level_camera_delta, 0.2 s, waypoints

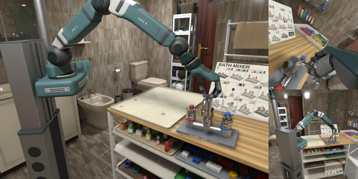R 302 268 709, 12 98 16, 85 -2 -53, 11, tips 14 33 124, 24 57 125, 6 59 125. Base. Camera 1359, -1 31 95, 100 4 0

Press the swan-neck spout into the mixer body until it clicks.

R500503501500500502489t502507499i500499500m500496499 B500500500
